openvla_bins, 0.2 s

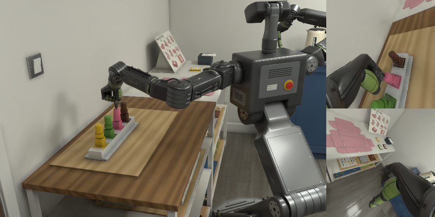R 629 -352 1931, 2 93 36, -34 -34 88, 96, tips 15 -12 123, 21 106 124, 4 106 125, -13 107 122, -28 104 102. L -217 -12 1551, 1 92 39, 49 34 -80, 0, tips 21 -44 80, 18 -43 123, 6 -43 74, -10 -40 66, -22 -39 60. Base. Camera 707, -3 -93 -36

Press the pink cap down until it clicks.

128 128 128 128 128 128 255 128 128 128 128 128 128 128 128 128 128 128 128 128 128 128 128 131 129 128 128 128 0 128 128 128 128 128 128 128 128 128 128 128 128 128 128 128 128 128 128
